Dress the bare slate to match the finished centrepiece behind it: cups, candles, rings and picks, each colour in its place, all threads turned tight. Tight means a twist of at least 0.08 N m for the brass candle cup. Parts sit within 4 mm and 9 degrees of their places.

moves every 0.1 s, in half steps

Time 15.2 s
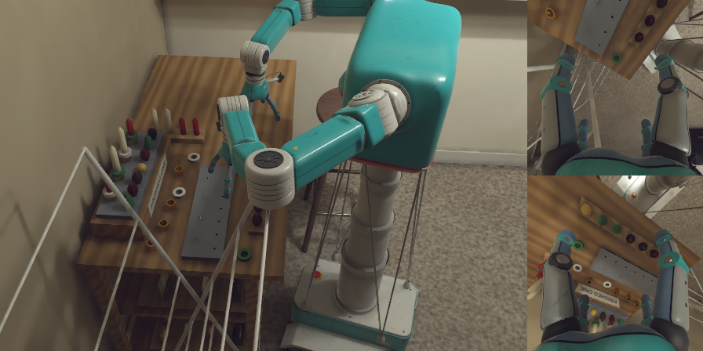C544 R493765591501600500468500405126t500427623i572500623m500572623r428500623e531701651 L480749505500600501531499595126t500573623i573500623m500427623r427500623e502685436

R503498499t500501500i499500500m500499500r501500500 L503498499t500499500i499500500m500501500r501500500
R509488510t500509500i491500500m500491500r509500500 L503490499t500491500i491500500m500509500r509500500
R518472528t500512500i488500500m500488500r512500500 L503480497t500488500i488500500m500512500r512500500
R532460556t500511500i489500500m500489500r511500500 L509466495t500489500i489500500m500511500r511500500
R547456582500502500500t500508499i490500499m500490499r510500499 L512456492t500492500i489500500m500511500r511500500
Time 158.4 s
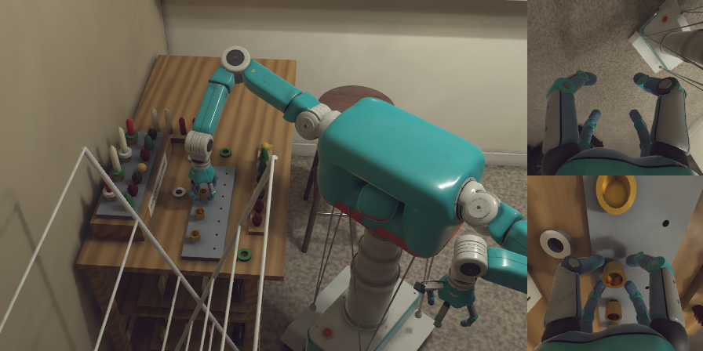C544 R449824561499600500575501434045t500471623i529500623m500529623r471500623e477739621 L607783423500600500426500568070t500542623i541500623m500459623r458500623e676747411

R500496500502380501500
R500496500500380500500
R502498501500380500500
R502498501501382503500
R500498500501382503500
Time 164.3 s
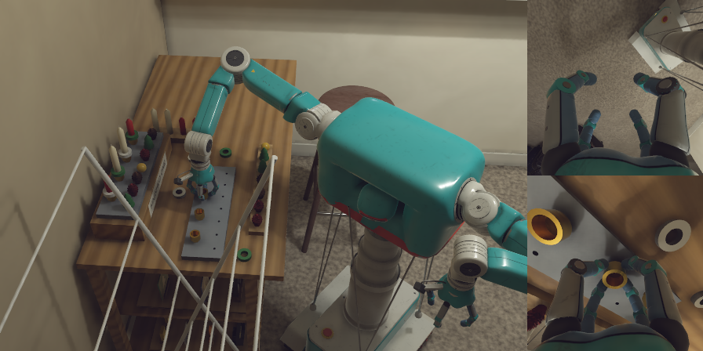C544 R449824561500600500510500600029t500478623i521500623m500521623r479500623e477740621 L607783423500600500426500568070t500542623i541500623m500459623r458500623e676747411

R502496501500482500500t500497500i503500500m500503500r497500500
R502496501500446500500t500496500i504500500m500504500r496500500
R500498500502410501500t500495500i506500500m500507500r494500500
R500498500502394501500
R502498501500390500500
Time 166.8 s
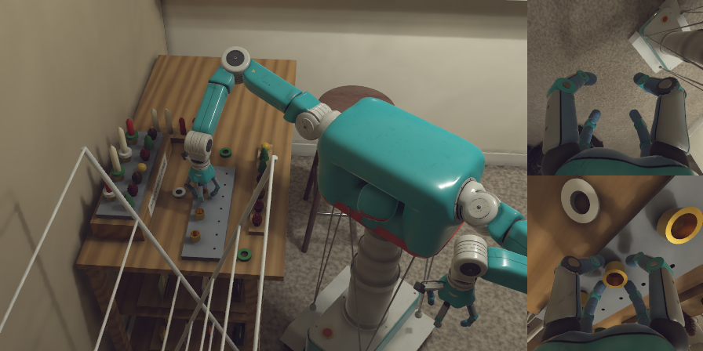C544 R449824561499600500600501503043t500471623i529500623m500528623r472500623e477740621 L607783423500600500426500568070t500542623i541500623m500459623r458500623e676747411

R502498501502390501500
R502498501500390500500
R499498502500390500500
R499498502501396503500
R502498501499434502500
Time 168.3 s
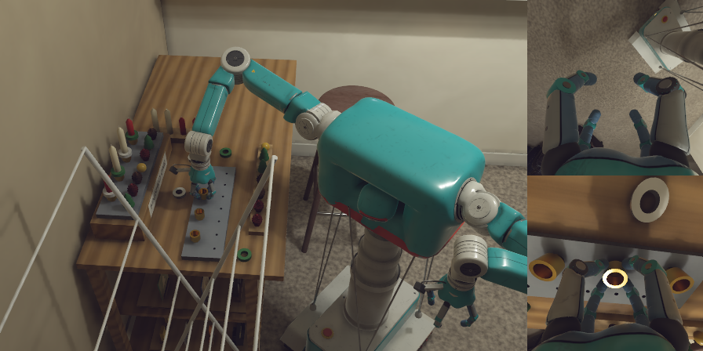C544 R449824561499600500573500568030t500479624i522500624m500522623r478500623e477740621 L607783423500600500426500568070t500542623i541500623m500459623r458500623e676747411

R501498503498600499500t500506497i488500495m500490496r509500496
R501498503500604500500t500512493i480500490m500481491r518500491
R502498501500604500500t500516491i475500487m500476488r524500488
R502498501498604499500t500513493i481500490m500482491r518500491
R502496501498602499500t500515492i478500488m500479489r521500489
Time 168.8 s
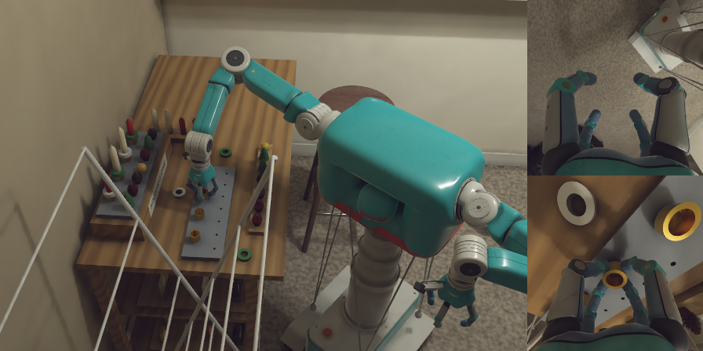C544 R449824561499600500598501478025t500480622i519500622m500519622r480500622e477740621 L607783423500600500426500568070t500542623i541500623m500459623r458500623e676747411

R502496501498602499500t500518490i475500485m500476486r524500486
R502496501500604500500t500519490i474500484m500474485r525500485
R502496501500604500500t500516491i476500486m500477487r523500487
R500496500498604499500t500518490i474500485m500474485r526500485
R502496501498604499500
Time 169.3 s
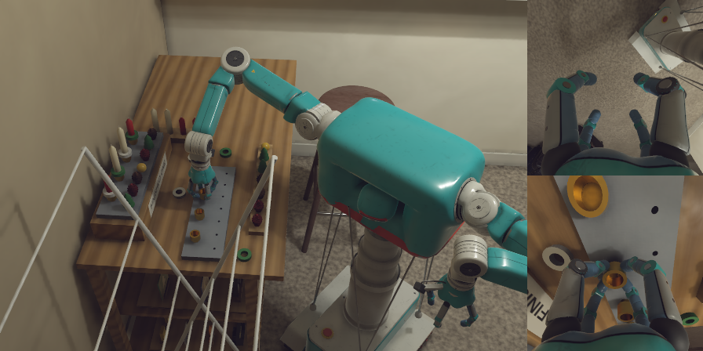C544 R449824561499600500537500407025t500481622i519500622m500519622r480500622e477740621 L607783423500600500426500568070t500542623i541500623m500459623r458500623e676747411

R502496501498604499500t500516491i477499487m500477487r523499487
R502496501498602499500t500518490i474499485m500474485r525499485
R501496503500604500500i474499485r525499485
R501496503500604500500i474499484m500474484r526499485
R502496501498604499500i474499484r526499485
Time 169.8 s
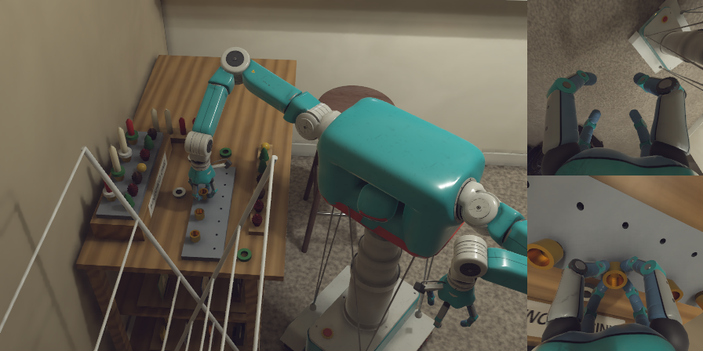C544 R449824561499600500453500412025t500481622i519500622m500519622r480500622e477740621 L607783423500600500426500568070t500542623i541500623m500459623r458500623e676747411

R501496503498600499500
R501496503498584499500
R502496501500566500500
R502496501500558500500i474499484r525499485
R501496503500556500500
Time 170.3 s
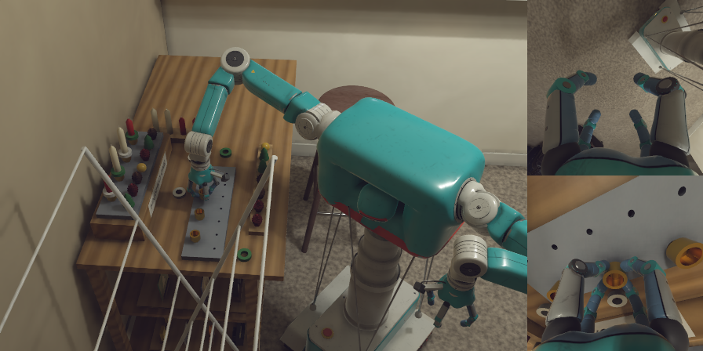C544 R449824561499600500404499472025t500481622i519500622m500519622r481500622e477740621 L607783423500600500426500568070t500542623i541500623m500459623r458500623e676747411

R501496503498556499500
R502496501498556499500
R502496501500558500500i474499484r525499485
R502496501500558500500i474499484r525499485
R502496501500556500500i474499484r525499485
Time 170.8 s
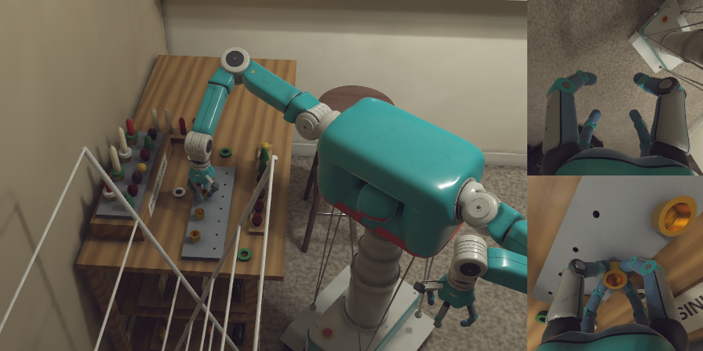C544 R449824561499600500403499525025t500481622i519500622m500519622r481500622e477740621 L607783423500600500426500568070t500542623i541500623m500459623r458500623e676747411

R501496503500554500500i474499485r525499486
R502496501498540499500i474499485r525499486
R502496501498528499500i474498485r525498486
R502498501500488500500i474498484r525498485
Ri474498484r525498486
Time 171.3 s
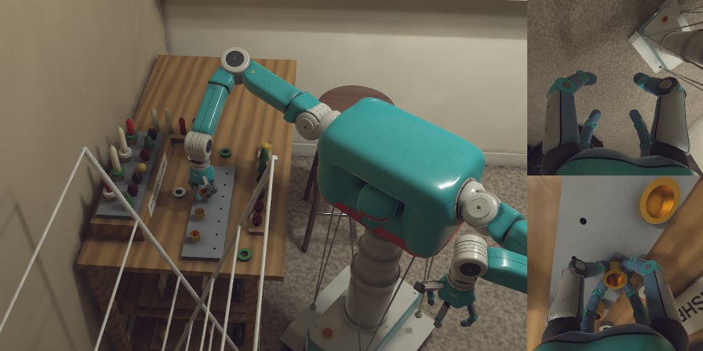C544 R449824561500600500408500540025t500481622i519500622m500519622r481500622e477740621 L607783423500600500426500568070t500542623i541500623m500459623r458500623e676747411

Ri474498484r525498486
Rt500517491i474498484r525498486
Ri474498484r525498486
R502496501500506500500t500511495i481498491m499481490r517498492
R502496501500516500500t500513494i479498489m499478488r519498490
R502498501500522500500t500515492i476498486m500476486r522498488
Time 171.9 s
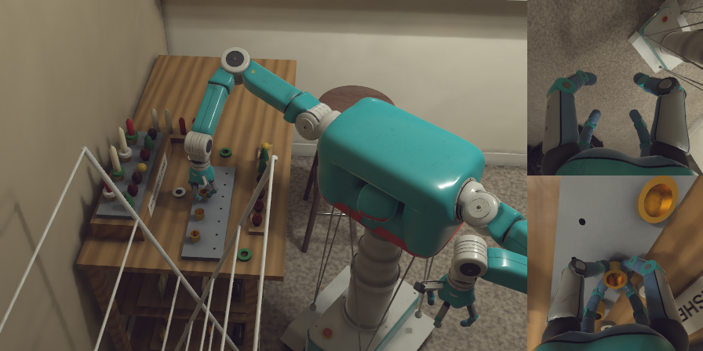C544 R449824561500600500411500546025t500481622i519500622m500519622r480500622e477740621 L607783423500600500426500568070t500542623i541500623m500459623r458500623e676747411

R502498501500524500500t500518491i474498484m500474484r525498486
R502496501500492500500i474498484r525498486
Rt500517491i474498484r525498486
Ri474498484r524498486
Ri474498484r524498486
Ri474498484r524498486
Rt500510495i484499492m500484492r514499493
Rt500501500i498500500m500498500r502500500
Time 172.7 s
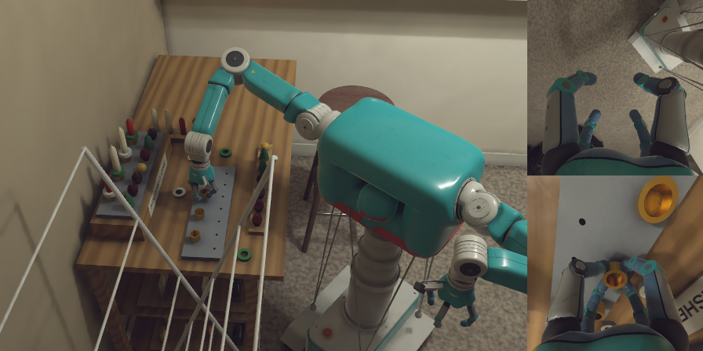C544 R449824561500600500410500545026t500480622i520500623m500520622r480500622e477741621 L607783423500600500426500568070t500542623i541500623m500459623r458500623e676747411

Rt500499500i501500500m500501500r499500500
Rt500497500i502500500m500502500r498500500
Rt500497499i503500499m500503499r497500499
Rt500493500i508500500m500507500r493500500
Rt500491500i510500500m500510500r491500500
Rt500493501m500508501r492500501
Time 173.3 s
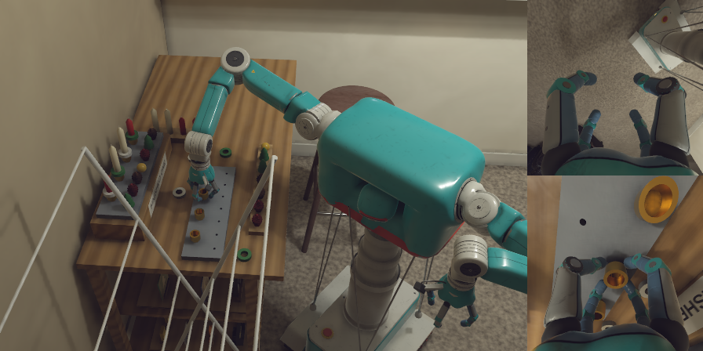C544 R449824561500600500411500545041t500473622i527500623m500527622r473500622e477740621 L607783423500600500426500568070t500542623i541500623m500459623r458500623e676747411

Rt500496501
hold
R501488498500502500500t500499500
R505468493
R513446480500504500500
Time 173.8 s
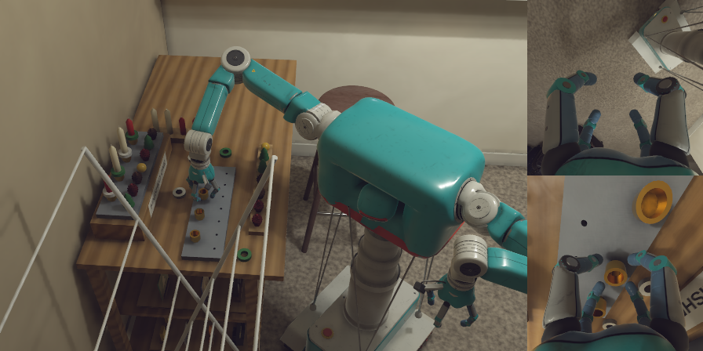C544 R449821561500600500411500546049t500469623i532500623m500531623r469500623e477739621 L607783423500600500426500568070t500542623i541500623m500459623r458500623e676747411

R527428459500510500500
R537426440500516500500
R543434427500518500500
R542452429500516500500
R533472445500512500500
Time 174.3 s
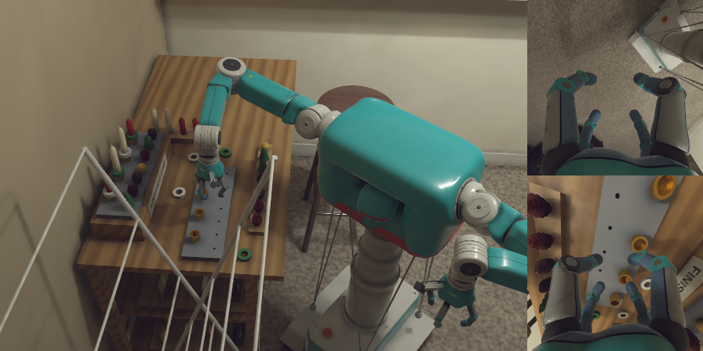C544 R459804545499600500418499557049t500468623i532500623m500531623r469500623e471749616 L607783423500600500426500568070t500542623i541500623m500459623r458500623e676747411

R522488466500508500500
R511494485
hold
hold
hold
B493500495
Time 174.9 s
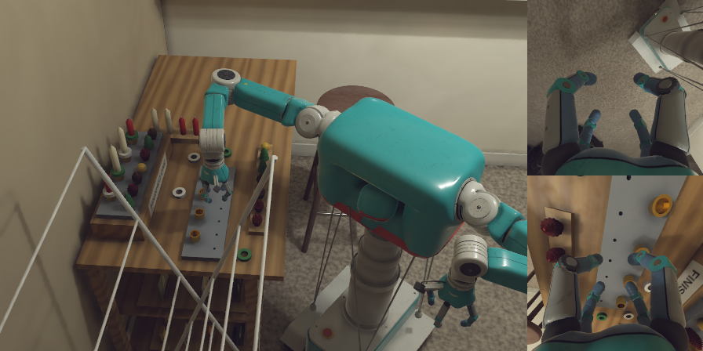C544 R462803540499600500420499560049t500468623i532500623m500531623r469500623e468754612 L607783423500600500426500568070t500542623i541500623m500459623r458500623e676747411

B479500485
B465501474
L506494507 B454500465
R503498503 B447500459
B445500453
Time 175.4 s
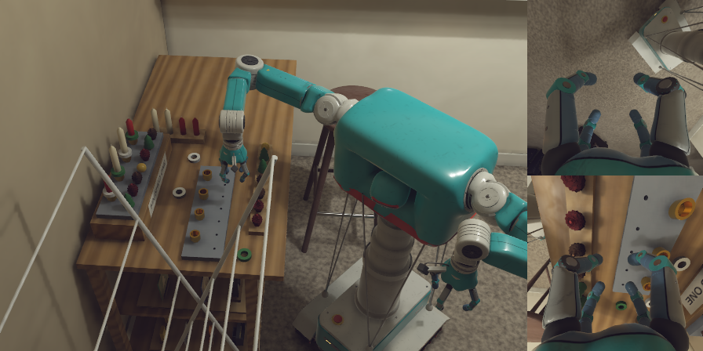C544 R478803565500600500425499566049t500468623i532500623m500531623r469500623e490753636 L612783436500600500432500574070t500542623i541500623m500459623r459500623e680747418

R501498503 B447499452
B454498455
R498498499 B467497460
B482497468
hold
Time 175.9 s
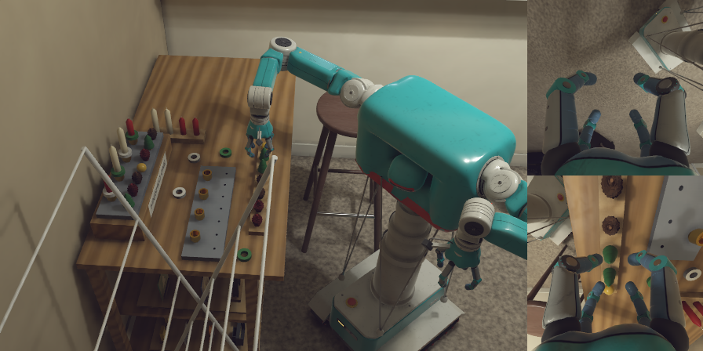C544 R496803592499600500432499574049t500468623i532500623m500531623r469500623e515753661 L616783450500600500440500580070t500542623i541500623m500459623r458500623e682747425

hold
R502498496 L503498499
hold
hold
hold
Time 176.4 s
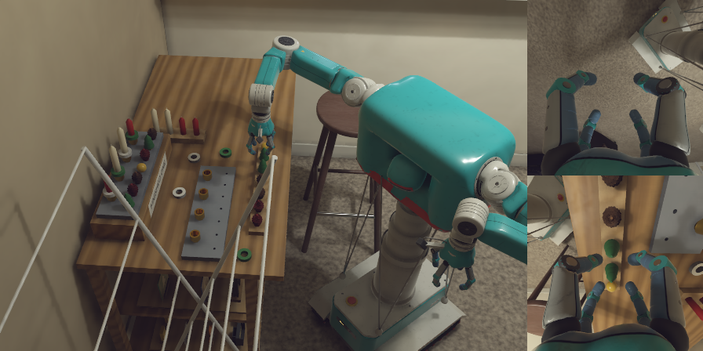C544 R496803594500600500434499575049t500468623i532500623m500531623r469500623e517754663 L614783450500600500442500581070t500542623i541500623m500459623r458500623e680747424

hold
hold
B500500500
Re496522498
Re496542498
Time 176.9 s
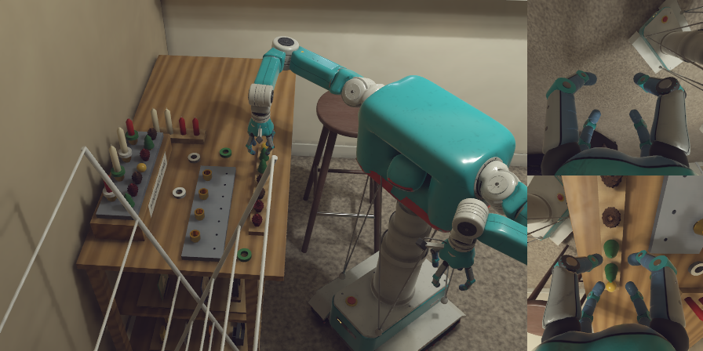C544 R496803593500600500434499575049t500468623i532500623m500531623r469500623e517755662 L614783449500600500442500581070t500542623i541500623m500459623r458500623e679747424

Re495552496
Re493558490
Re494558489
hold
Re498514495
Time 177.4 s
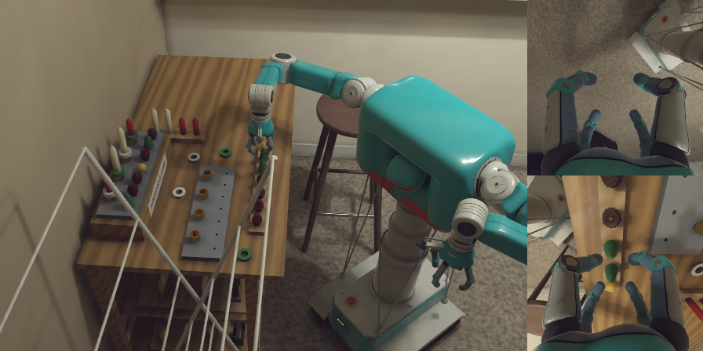C544 R496803594500600500434500575049t500468623i532500623m500531623r469500623e516768661 L614783449500600500442500581070t500542623i541500623m500459623r458500623e679747424

hold
hold
hold
R504514495e501494503
R507532490e501492503
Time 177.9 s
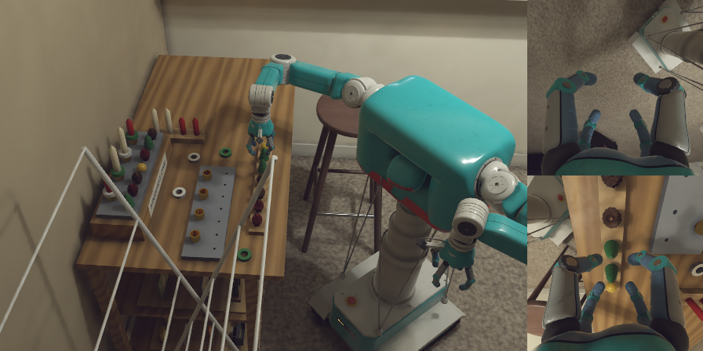C544 R496805593500600500434500575049t500468623i532500623m500531623r469500623e515769660 L614783449500600500442500581070t500542623i541500623m500459623r458500623e679747424

R507544490e501490503
R506550492e502494505
R503552497
R503552499
R500544500
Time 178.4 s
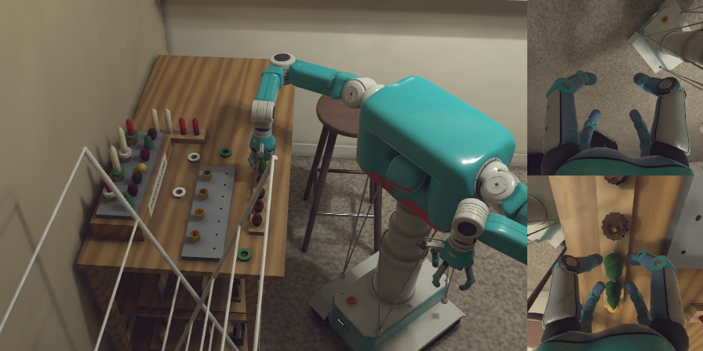C544 R498819592500600501434499575049t500468623i532500623m500531623r469500623e516770661 L614783449500600500442500581070t500542623i541500623m500459623r458500623e679747424

R500530500
R502516501
R502504501
hold
hold
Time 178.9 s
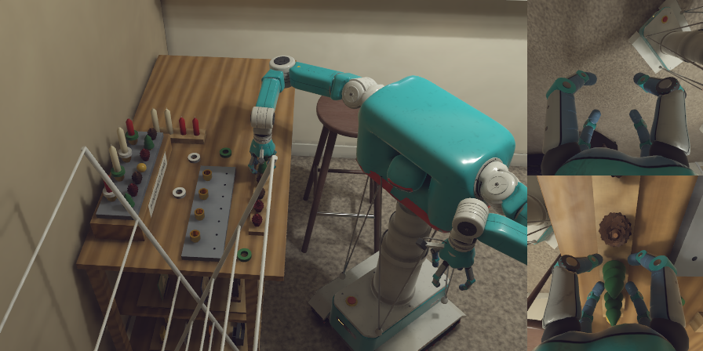C544 R498823592500600500434499575049t500468623i532500623m500531623r469500623e516772661 L614783449500600500442500581070t500542623i541500623m500459623r458500623e679747424

Rt500508500i493500500m500492500r508500500
Rt500512500i489500500m500488500r511500500
Rt500512500i489500500m500488500r511500500
Rt500505500i490500500m500495500r505500500
Rt500504500i496500500m500495500r505500500
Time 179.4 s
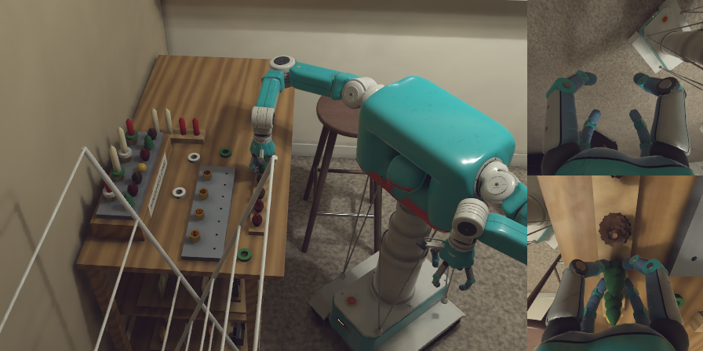C544 R498823592500600500434499575027t500480623i521500623m500521623r479500623e516772661 L614783449500600500442500581070t500542623i541500623m500459623r458500623e679747424

Rt500501500i500500499m500498500r501500500
Rt500507497i492500496m500489495r510500496
Rt500513493i483500491m500481489r519500490
R500486500t500514492i481500490m500479488r521500489
R500466500t500513493i484500492m500480490r519500490
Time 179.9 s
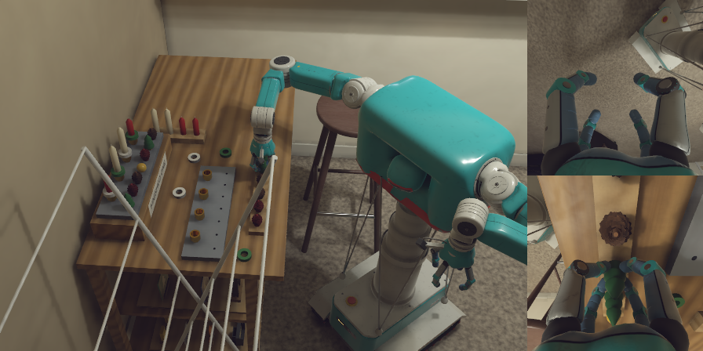C544 R497822592500600501434499575023t500483622i518500621m500519622r481500622e516772661 L614783449500600500442500581070t500542623i541500623m500459623r458500623e679747424

R489452495498490499500t500513493i483500491m500479489r520500489
R468448484500472500500t500514493i482500491m500478488r521500488
R439456471500452500500r522500488
R416470458500434500500
R405484452500424500500e459504429
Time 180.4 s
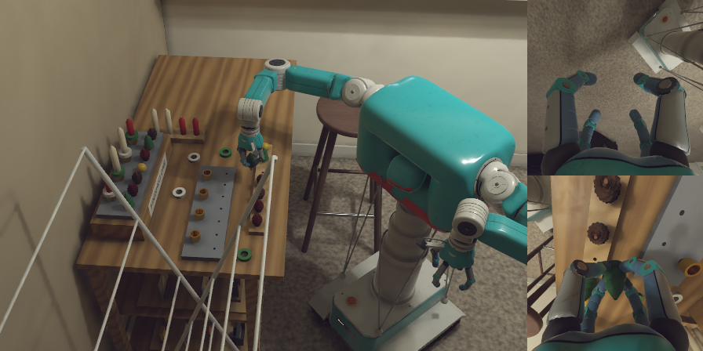C544 R485812585500600500413500549022t500483622i518500621m500519623r481500622e510771652 L614783449500600500442500581070t500542623i541500623m500459623r458500623e679747424

R404494451500422500500e461492426
R417502459501434503500
R440512471501452503500
R465512485499470502500
hold
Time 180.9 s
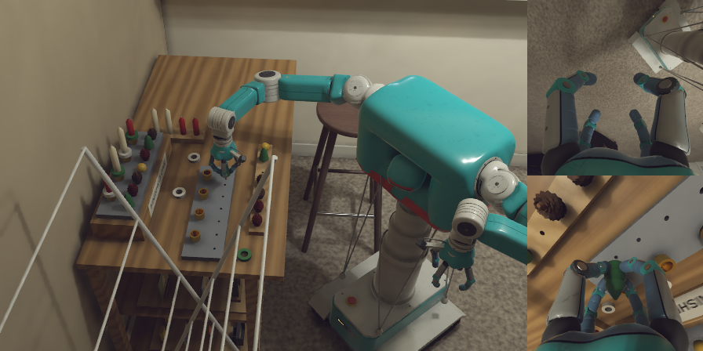C544 R466813576501600500400501498022t500483622i518500621m500519623r481500622e503771637 L614783449500600500442500581070t500542623i541500623m500459623r458500623e680747424

hold
R502498501
hold
hold
Re502524495
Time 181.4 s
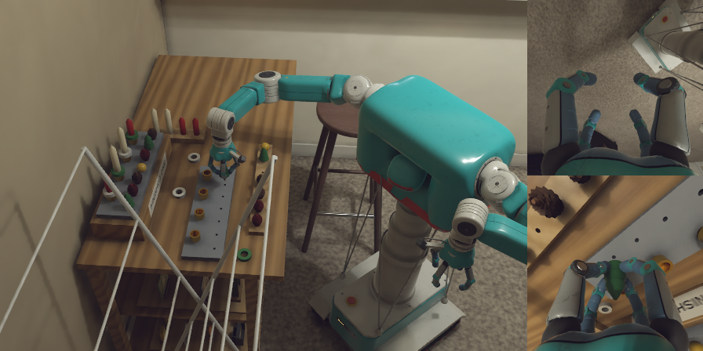C544 R466814575500600500400500498022t500483622i518500621m500519623r481500622e503771636 L614783449500600500442500581070t500542623i541500623m500459623r458500623e679747424

Re503538488
Re504538486
hold
hold
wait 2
R499500502
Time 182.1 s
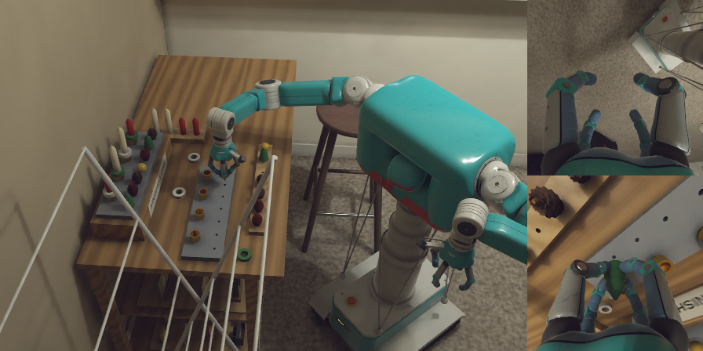C544 R466814576500600500400500498022t500483622i518500621m500519623r481500622e504778634 L614783449500600500442500581070t500542623i541500623m500459623r458500623e679747424

R499506502
R500508504e499492506
R501508503t500513493i483500491m499479488r521500488e500490509
R499506502m499479488e500496504
R501506503m499478488
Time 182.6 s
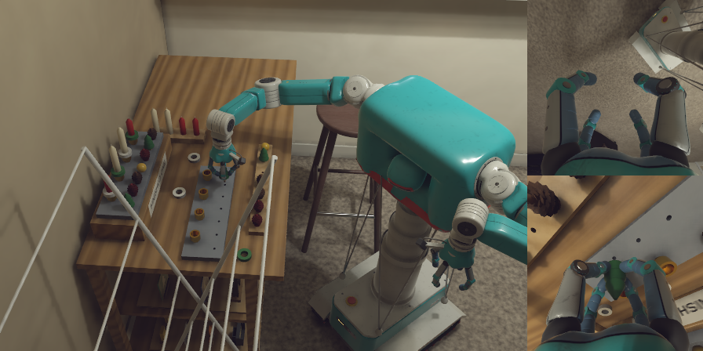C544 R466816576500600500400500498022t500483622i518500621m500519623r481500622e504777635 L614783449500600500442500581070t500542623i541500623m500459623r458500623e679747424

R500508504m499478488
R501508503i482500491m499478488r522500488
R500508500m499478488
R500508500m499478488
R502506501m498478488
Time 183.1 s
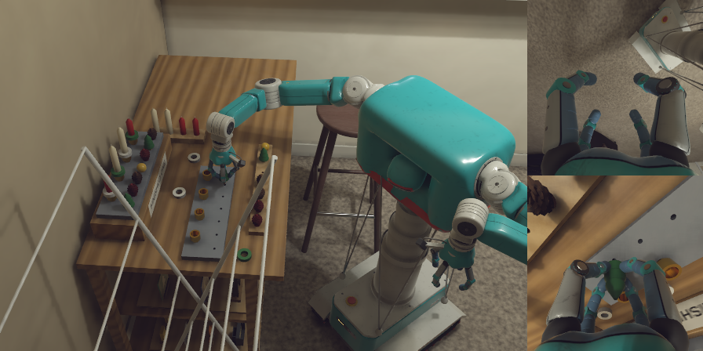C544 R465819576500600500400500498022t500483622i518500621m500519623r481500622e504778636 L614783449500600500442500581070t500542623i541500623m500459623r458500623e679747424

R502502501m498478488
R502502501m498478488
R502502501m498478488
R502504501m498478488
R500506500m498478488
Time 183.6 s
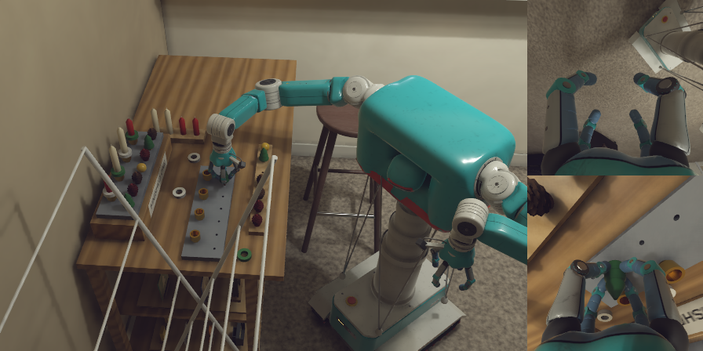C544 R466821576500600500400500498022t500483622i518500621m500519623r481500622e504779636 L614783449500600500442500581070t500542623i541500623m500459623r458500623e679747424

R500506500m498478488
R500506500t500513494m498478488
R502506501m498478488
R502504501i483500491m498478488
R502504501m498478488
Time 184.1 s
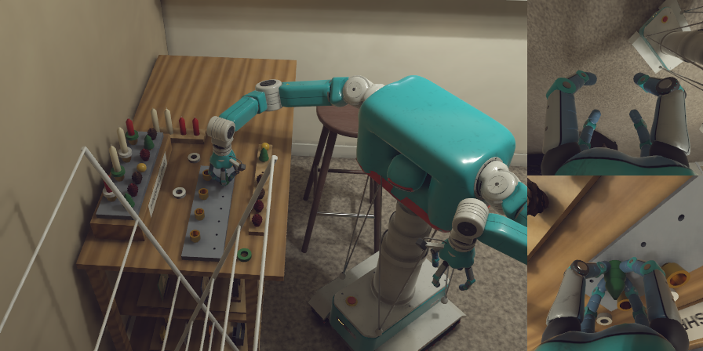C544 R465823576500600500400500498022t500483622i518500622m500519623r481500622e505780636 L614783449500600500442500581070t500542623i541500623m500459623r458500623e679747424

Rm498479488r521500488
R500500500t500512494i484501492m498479489
Rm498479489r520501489
Rm498480489
Rm498480489
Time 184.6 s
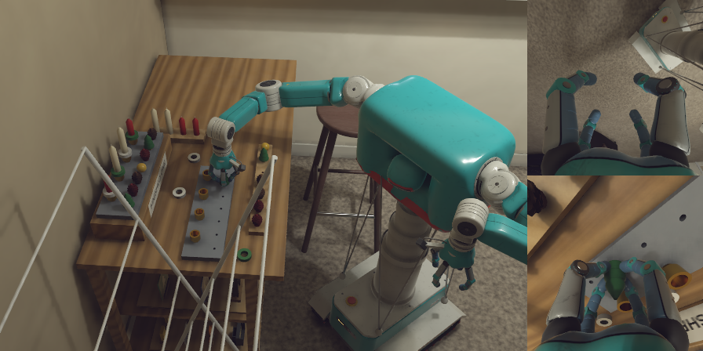C544 R465824576500600500400500498023t500483622i518500622m500519623r481500622e505780636 L614783449500600500442500581070t500542623i541500623m500459623r458500623e679747424

Rt500509495i488500494m498484492r515500492
Rt500503499i496500499m499494498r505500498
Rt500499500i501500500m500501500r499500500
Rt500498500i502500500m500502500r498500500
Rt500497500i503500500m500503500r497500500
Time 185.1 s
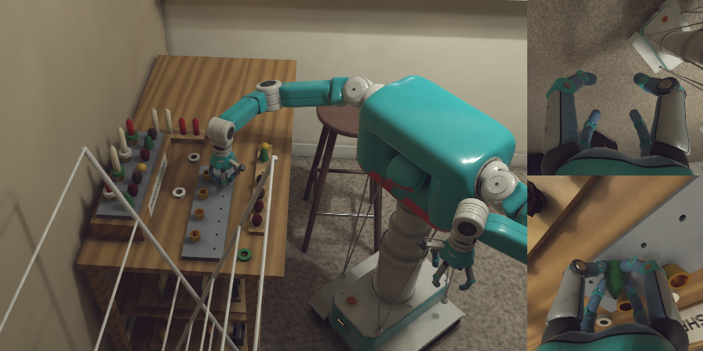C544 R465823576500600500400500498026t500481623i519500622m500520623r479500623e505780636 L614783449500600500442500581070t500542623i541500623m500459623r458500623e679747424

Rt500496500i504500500m500504500r496500500
Rt500488500i511500500m500511500r489500500
Ri510500501r491500500
Rt500493500i508500501
hold
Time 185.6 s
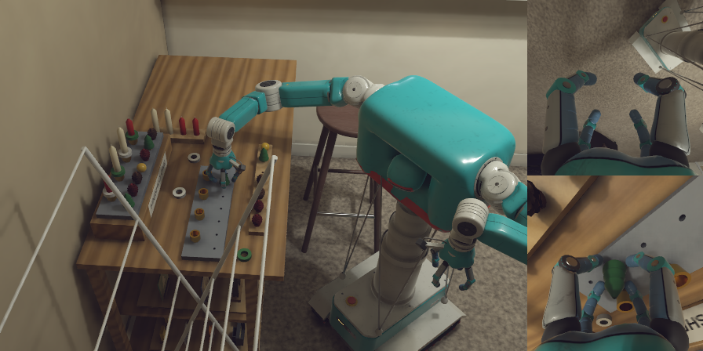C544 R465824576500600500400500498048t500469623i529500623m500530623r470500623e505780636 L614783449500600500442500581070t500542623i541500623m500459623r458500623e679747424

R502494501
R502472501
R501448503i501500500
R501428503e489450504
R506418507500498500500e491432511
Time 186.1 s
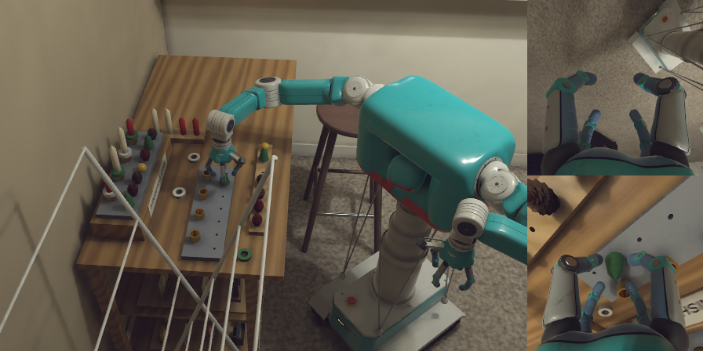C544 R465814576500600500400500498050t500469623i531500623m500532623r469500623e503774636 L614783449500600500442500581070t500542623i541500623m500459623r458500623e679747424

R522426525500488500500e504438535
R539442550500478500500e520452559
R555460573500468500500e537456584
R567470586500462500500
R572482595501458498500
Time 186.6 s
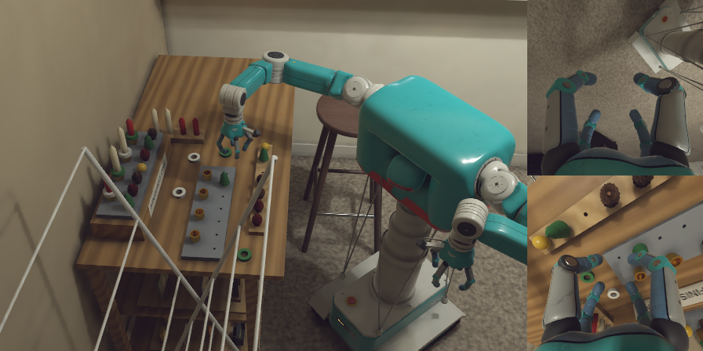C544 R476800591499600500403499475050t500469623i532500623m500532623r469500623e510759654 L614783449500600500442500581070t500542623i541500623m500459623r458500623e679747424

R573492596500458500500
R568506585500462500500
R560514572501466498500e593348528
R551524567501470498500e584358498
R549544568500472500500
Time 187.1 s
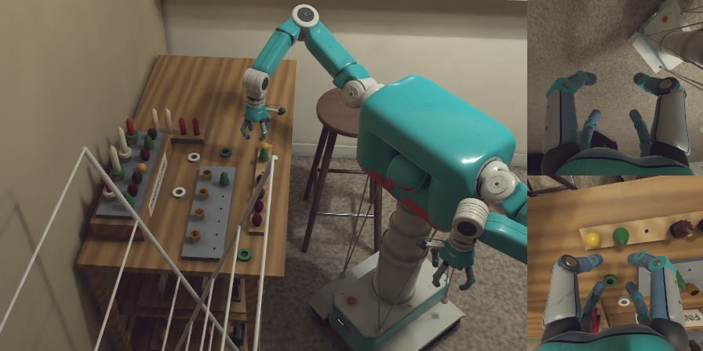C544 R492802611500600500416500446050t500469623i532500623m500532623r469500623e534725668 L614783449500600500442500581070t500542623i541500623m500459623r458500623e679747424

R542560558500476500500
R525558533500486500500
R510544513500494500500
R503520503
R501502503
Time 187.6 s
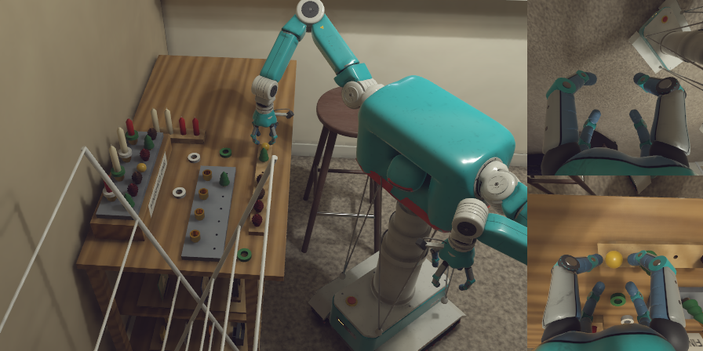C544 R499816621500600500425500434050t500469623i532500623m500532623r469500623e538721667 L614783449500600500442500581070t500542623i541500623m500459623r458500623e679747424

hold
hold
hold
Re500512511
Re500520515
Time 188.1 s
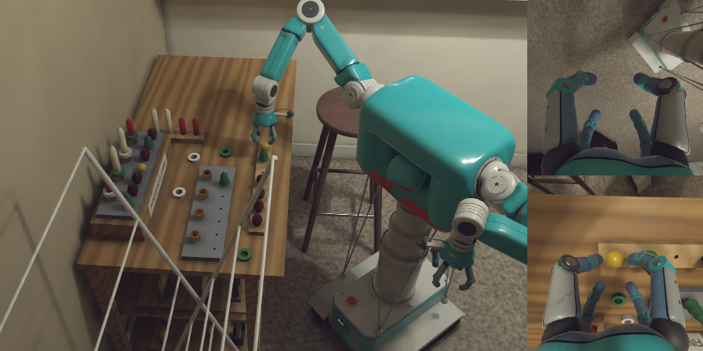C544 R499816622500600500425500434050t500469623i532500623m500532623r469500623e538721668 L614783449500600500442500581070t500542623i541500623m500459623r458500623e679747424

Re500520515
Re501518513
hold
Re500516509
R500498500
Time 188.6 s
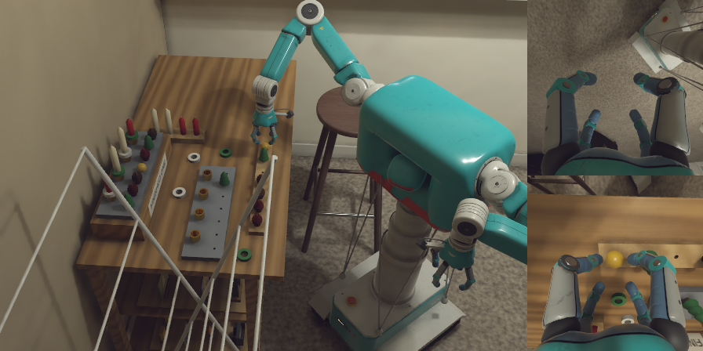C544 R499816622500600500425500434050t500469623i532500623m500532623r469500623e538726672 L614783449500600500442500581070t500542623i541500623m500459623r458500623e679747424

Re500516509
hold
Re500514509
hold
hold
